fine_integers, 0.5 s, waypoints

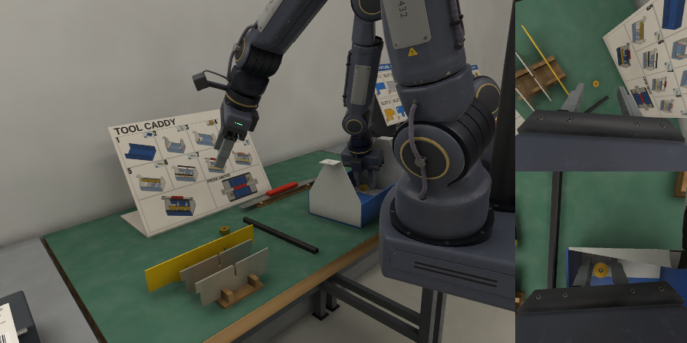R 306 -235 875, -3 -34 -94, -100 8 0, 30. L 481 221 1070, 50 2 -87, 59 -74 32, 58. Base. Camera -2 778 1253, 55 -78 -30, -83 -55 -6
30562,-23505,87450,19377,-21089,3413,3036,48060,22068,106992,26828,10530,7260,5776,0,0,0

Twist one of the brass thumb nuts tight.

31533,-20759,87445,19381,-21065,3436,3036,48026,22130,106996,26849,10534,7267,5776,-2,0,3
